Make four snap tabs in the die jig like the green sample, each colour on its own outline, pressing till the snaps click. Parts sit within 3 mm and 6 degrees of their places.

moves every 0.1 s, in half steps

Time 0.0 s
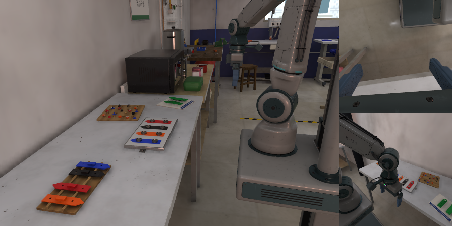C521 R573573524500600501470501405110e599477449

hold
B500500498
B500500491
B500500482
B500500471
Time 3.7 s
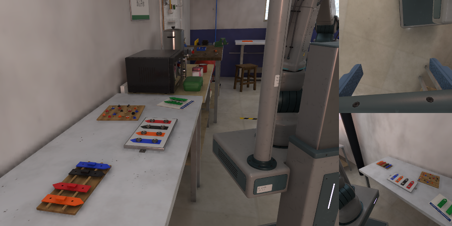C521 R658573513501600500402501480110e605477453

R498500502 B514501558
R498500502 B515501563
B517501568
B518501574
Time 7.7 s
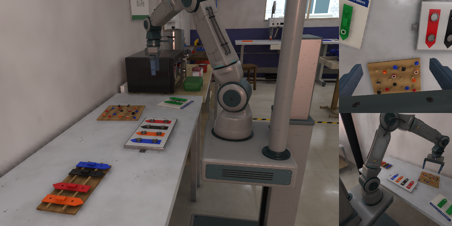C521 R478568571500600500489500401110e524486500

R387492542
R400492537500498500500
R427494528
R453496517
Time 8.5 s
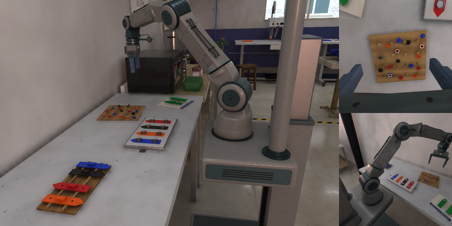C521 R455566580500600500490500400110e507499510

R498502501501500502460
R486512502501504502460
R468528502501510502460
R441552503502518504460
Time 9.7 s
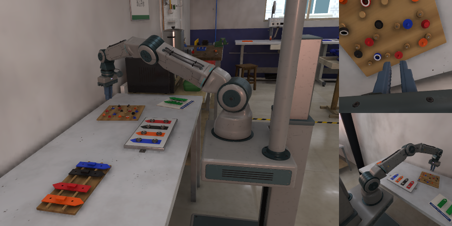C521 R413607581491600505454501411014e483533518

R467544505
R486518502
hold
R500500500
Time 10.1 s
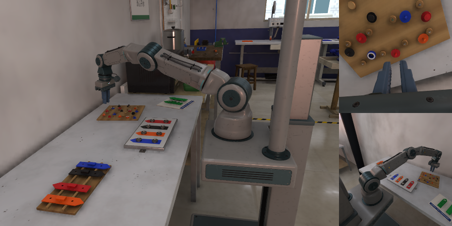C521 R410611582491599505454500411014e481540521

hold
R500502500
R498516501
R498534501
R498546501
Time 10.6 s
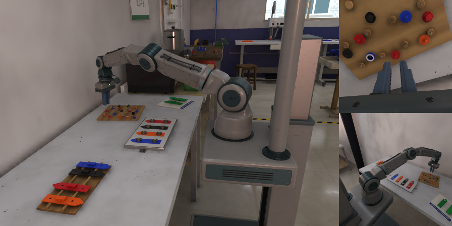C521 R410614582491599505454500411014e481542521

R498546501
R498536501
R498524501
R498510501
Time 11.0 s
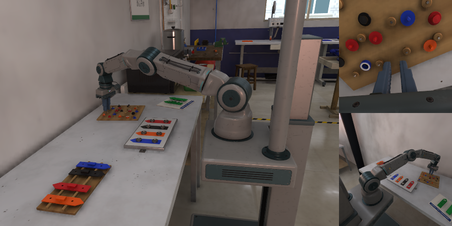C521 R410622582491599505454500411014e480546521

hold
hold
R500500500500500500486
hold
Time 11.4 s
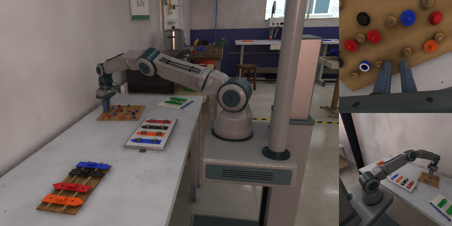C521 R409622582490599505454500411005e480546522

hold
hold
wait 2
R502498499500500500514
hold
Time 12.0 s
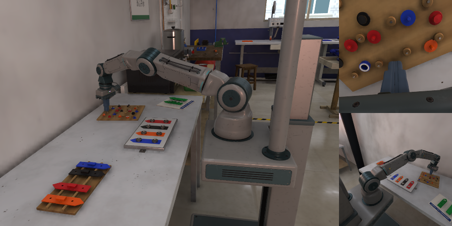C521 R409622582491599505454500411012e480546522

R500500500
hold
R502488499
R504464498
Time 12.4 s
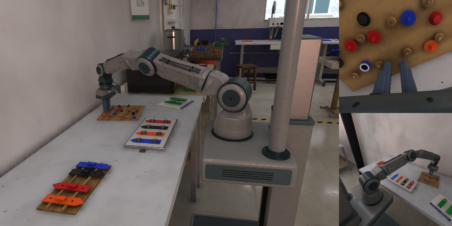C521 R410622582491599505454500411014e480545521

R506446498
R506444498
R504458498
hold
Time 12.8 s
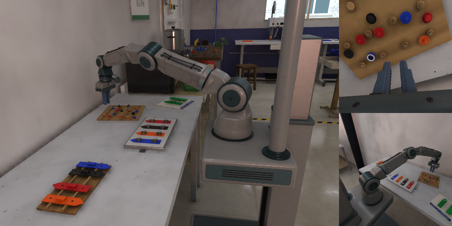C521 R411611581490599506454500411014e481540520

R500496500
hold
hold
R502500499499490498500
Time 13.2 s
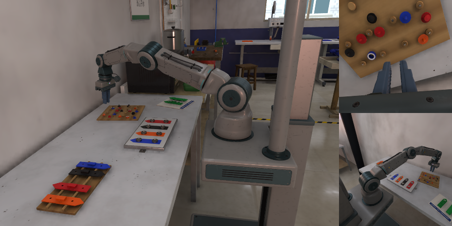C521 R411611581491599505454500411014e481540521

R504500498499476498500
R509500501499458498500
R513498499501442497500
R515498500502430495500
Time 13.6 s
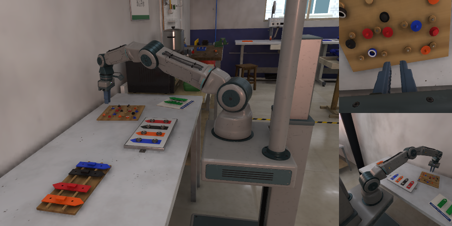C521 R412611581491600503487501401014e483539522

R514498498502426495500e504496505
R515498500502424495500
R515498500502422495500
R515498500502422495500
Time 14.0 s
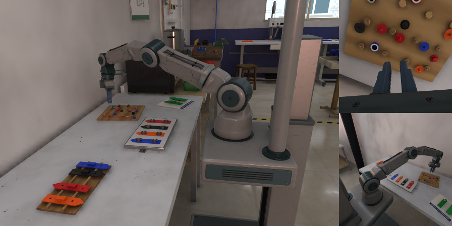C521 R416610581494600500541503409014e484538524

R515500500500422496500
R515498500500422496500
R516498502502424495500
R513498501502428495500
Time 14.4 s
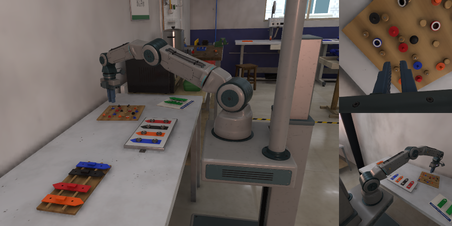C521 R419610582498600500583501444014e486536526

R513500499502438495500
R522504502501462497500
R531506502500484500500
R524504501
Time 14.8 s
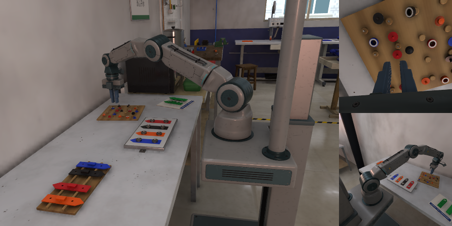C521 R424611582500600500594500466014e488532526

hold
hold
hold
R500516500
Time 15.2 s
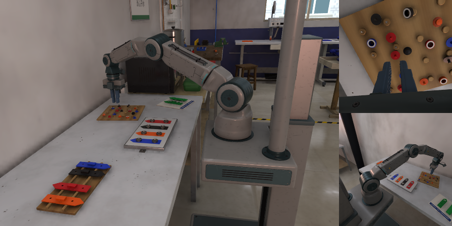C521 R424611582500600500594500466014e489531526

R498534501
R500548500
R500548500
R500536500e488516496
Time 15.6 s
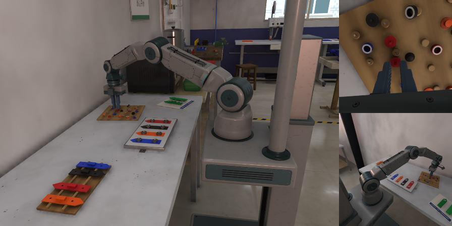C521 R424620582500600500594500465014e487535526

R500522500e490512496
R500510500e495506498
Re500502500
hold
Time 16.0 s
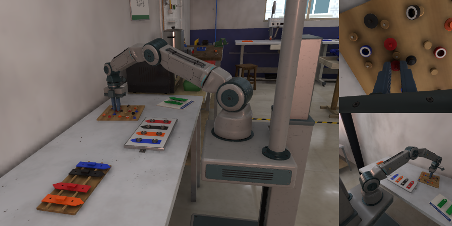C521 R424622582500600500594500466014e486536526

R499500498502500499486
hold
hold
hold
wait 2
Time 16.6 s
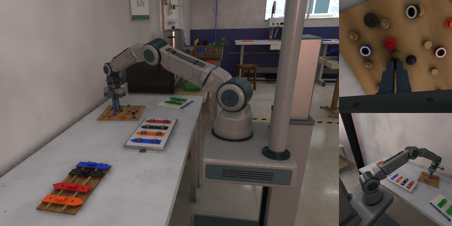C521 R424622582500600501594500465003e486536525

R500478500
R504458498500504500500
R521444483500520500500
R542448465500540500500
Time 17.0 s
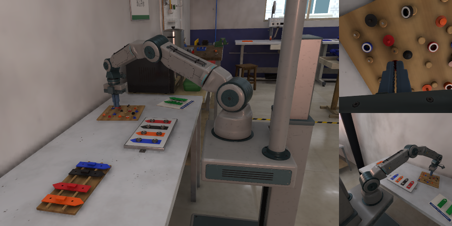C521 R425616581500600501592500460003e488531523

R563460448500560500500
R576476437499574498500
R582486432497580499500
R583488429499582498500
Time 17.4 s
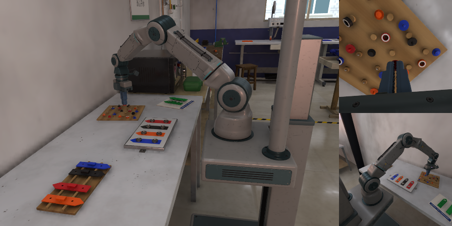C521 R440609568500600500562500421003e494511511

R584488431499582498500
R582488432499582498500
R582488432499582498500e537446433
R583490429499578498500e540452434
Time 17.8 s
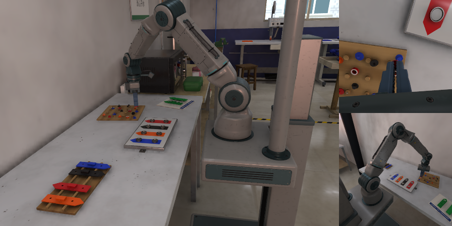C521 R457607554500600500507500400003e502498497

R584496426499558498500e546454444
R584502431499534498500e553456456
R567504447e544468471
R544504465
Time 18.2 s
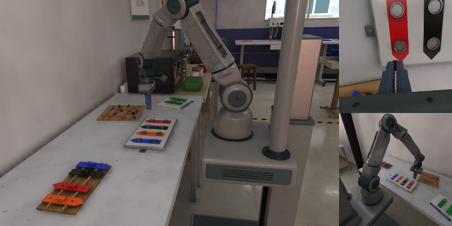C521 R474607541500600500478500402003e513489488

R519504483500500500500
hold
hold
R500500500
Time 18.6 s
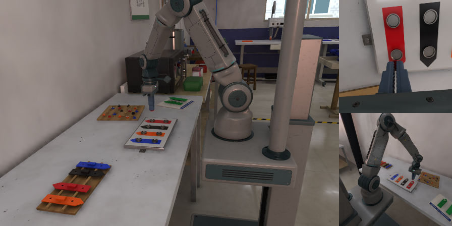C521 R476607539500600500478500403003e515488487

R500502500
R499516498
R497534499
R497550499
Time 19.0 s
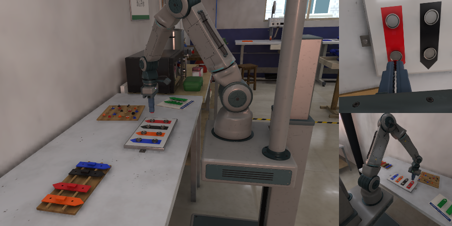C521 R476611538500600500478500402003e513490488

R497552499500498500500
R499542498
R500526500
R500512500
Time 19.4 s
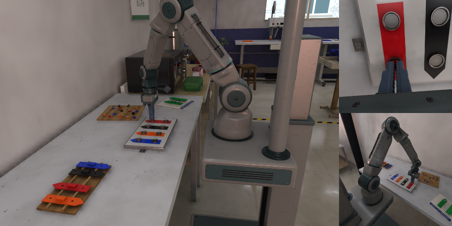C521 R476619538501600500479500402003e507493491

hold
hold
R500500500500500500511
hold
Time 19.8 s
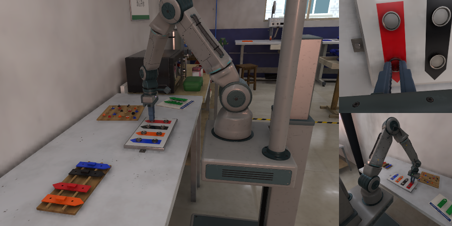C521 R476620538500600500479500402014e507494491

hold
hold
R500496500
R500478500
R495460504500504500500
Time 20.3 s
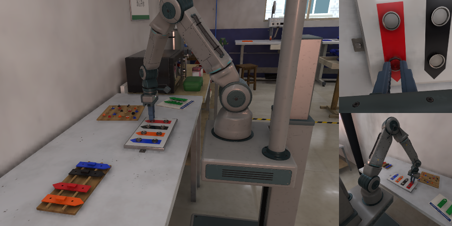C521 R476618538500600500479500402014e508493490

R473452528501516502500
R446456557502530504500
R423472586504544505500
R408486598504552505500e428558525
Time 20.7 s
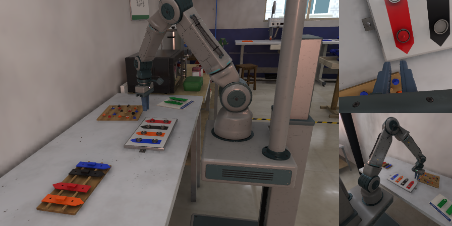C521 R466609548498600502460501408014e505495491

R401494606505554507500e423572534
R401494606505554507500e428578540
R403494607506556508500
R403498605506554508500
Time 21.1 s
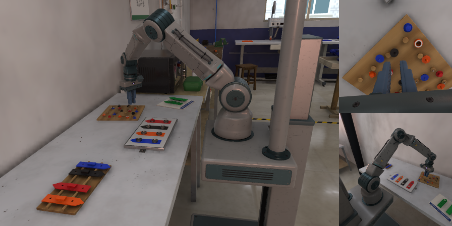C521 R445608570496600506427501431014e490511499

R407506599505538507500
R418512590503520503500
R441514567501508502500
R462512544
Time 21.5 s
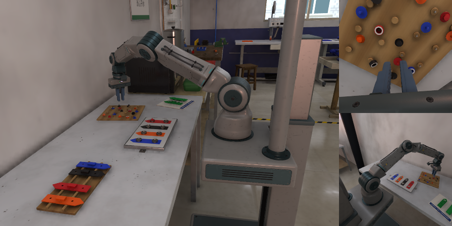C521 R429610588495600508416500446014e482531514

R482506520
R494502507
hold
R500498500
R500502500
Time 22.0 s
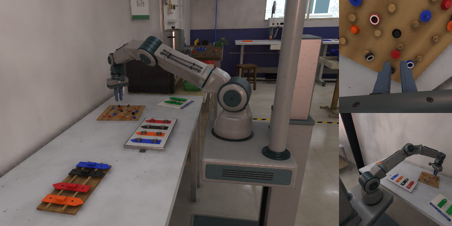C521 R426611591494599508416500446014e482534517

R498516501
R497532503
R496544506
R498548505
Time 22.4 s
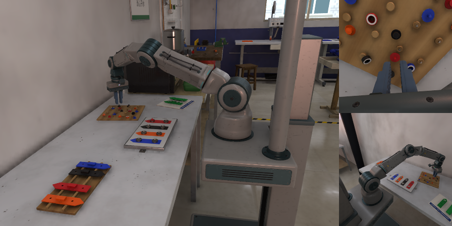C521 R426616591494599508416500446014e481537518

R499538503
R499522503
R500510500
hold
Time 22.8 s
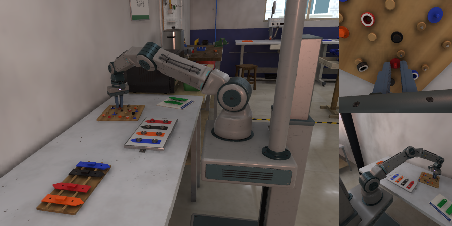C521 R426622592494599508416500446014e481540519

hold
hold
R500500500500500500486
hold
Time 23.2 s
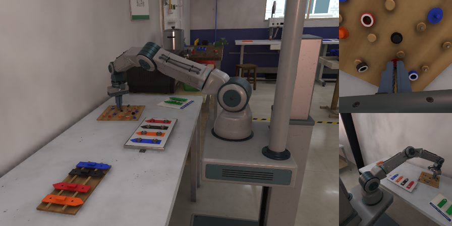C521 R426622592494599508416500446003e480540519

hold
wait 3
R500478500
R505456496
R529442475501488502500e510436461
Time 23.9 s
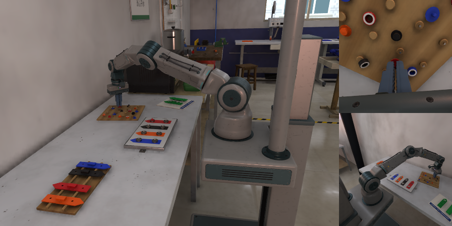C521 R426618591494599508416500446003e481538519

R557446450500476500500
R586460426500466500500
R602478411499460498500
R609488403499456498500
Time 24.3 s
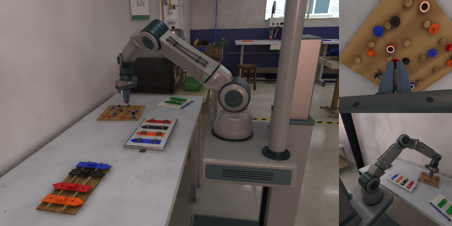C521 R442610578492599507430499429003e488515505

R611488402499456498500
R612488404499456498500
R610488405499456498500
R609488403499456498500e592426460
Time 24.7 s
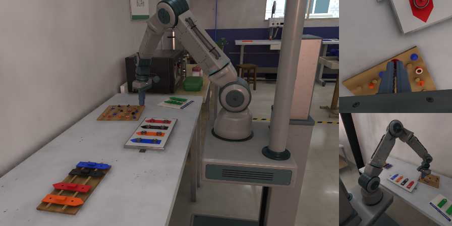C521 R465607558490599505456500410003e506495495

R610490405499458498500
R604496412499468498500
R595504420499482498500
R571506441499492498500
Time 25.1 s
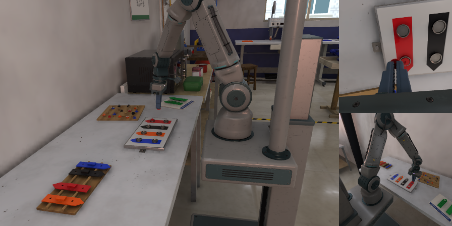C521 R486606540489599503477500403003e526483489

R546506459
R521504483
hold
hold
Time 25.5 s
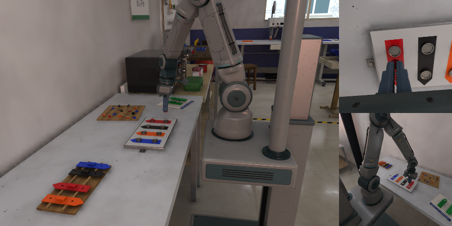C521 R492607534490599502478500402003e531481487

hold
R500516500
R500534500
R501548502
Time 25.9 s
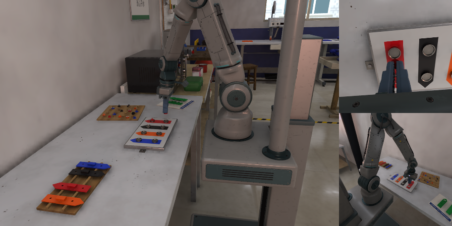C521 R492610534490599502478500402003e528482488

R501552502
R503542501
R500526500
R500510500
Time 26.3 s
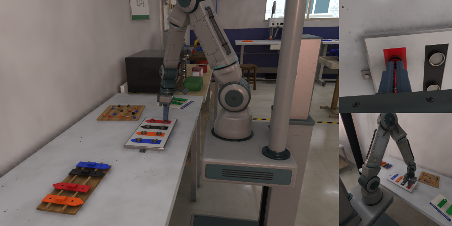C521 R492619534490599502478500402003e522485493

hold
hold
hold
R500500500500500500511
hold
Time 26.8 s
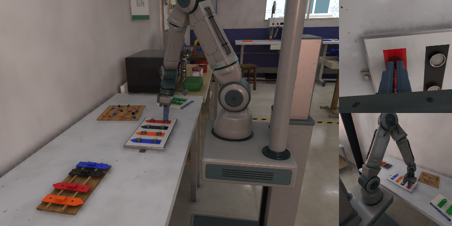C521 R492619535490599502478500402012e522486494

hold
hold
R500488500
R500468500
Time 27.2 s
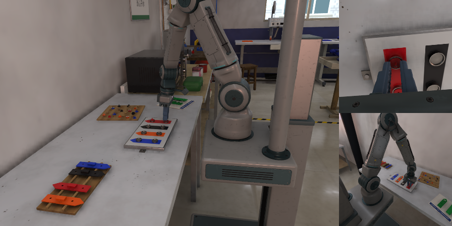C521 R492618535490599502478500402014e522485493

R483454511505506496500
R451450533515516489500e475506445
R418460553523526482500e424530436
R396474567529534477500
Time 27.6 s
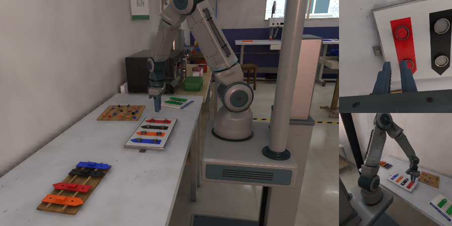C521 R481608542500599514466513407014e517486483

R389484576534538473500
R385490578536540472500
R387498572530532479500
R393512566519520488500
